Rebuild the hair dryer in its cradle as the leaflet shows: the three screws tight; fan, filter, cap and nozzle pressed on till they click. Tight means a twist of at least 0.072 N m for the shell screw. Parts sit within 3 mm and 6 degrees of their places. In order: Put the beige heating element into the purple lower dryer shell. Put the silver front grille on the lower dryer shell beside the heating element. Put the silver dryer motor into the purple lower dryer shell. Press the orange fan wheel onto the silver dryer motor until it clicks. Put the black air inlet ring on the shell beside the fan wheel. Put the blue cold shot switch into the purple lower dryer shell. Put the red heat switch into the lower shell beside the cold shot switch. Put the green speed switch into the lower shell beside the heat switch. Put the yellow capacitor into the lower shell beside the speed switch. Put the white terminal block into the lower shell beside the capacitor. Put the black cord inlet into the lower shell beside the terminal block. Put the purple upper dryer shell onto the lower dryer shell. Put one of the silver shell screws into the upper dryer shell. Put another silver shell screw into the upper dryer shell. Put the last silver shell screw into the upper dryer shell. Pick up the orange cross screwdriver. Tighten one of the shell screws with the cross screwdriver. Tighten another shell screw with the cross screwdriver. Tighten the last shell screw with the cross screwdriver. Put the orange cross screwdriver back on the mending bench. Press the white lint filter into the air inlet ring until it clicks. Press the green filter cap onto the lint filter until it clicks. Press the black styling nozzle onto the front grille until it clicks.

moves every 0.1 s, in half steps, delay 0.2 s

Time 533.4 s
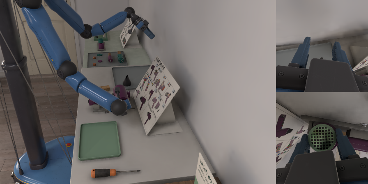C530 R482684543504552585408535483059e415622527 L529623666570565471479480404050e415613666

R498498507
R497500510
R498500511
R497500510
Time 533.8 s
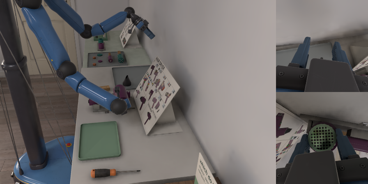C530 R482684545504552585408535483059e413623529 L529623666570565471479480404050e415613666

R498498507
R499498509
R499500509
R497500510500498500500
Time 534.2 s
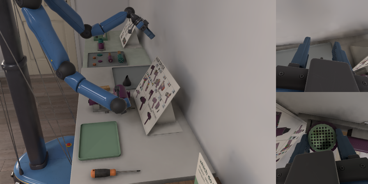C530 R481684547504552585408535483059e412624530 L529623666570565471479480404050e415613666

R496500512
R496500517500498500500
R495500519
R495500519
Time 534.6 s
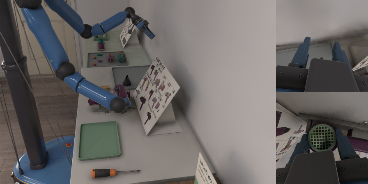C530 R481684547504553585408535482059e412624530 L529623665570565471479480404050e415613666

R493500522
R493500526
R492500529
R498498505500500500500 B500500500
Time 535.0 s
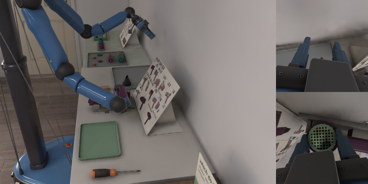C530 R481683547504554584408535482059e411625531 L529622665570565471479480404050e415613666

R498500505503498501500
hold
R498500507500498500500
hold
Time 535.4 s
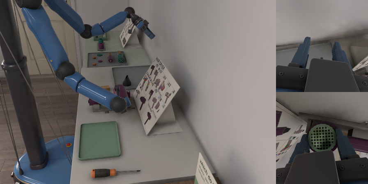C530 R481683547504553584408535482059e412624530 L529623666570565471479480404050e415613666

hold
R498502505
R499500503500496500500
R500500500
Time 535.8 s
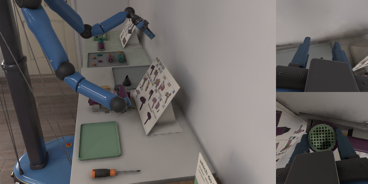C530 R481684547504553585408535482059e412624530 L529623665570565471479480404050e415613666

R499500498
hold
R499500498
hold
hold
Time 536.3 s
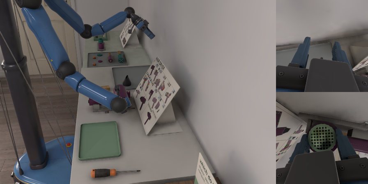C530 R481684547503553585408535481059e413624530 L529623666570565471479480404050e415613666

R499498498500498500514 L500500500500500500524
hold
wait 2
R500500500
hold
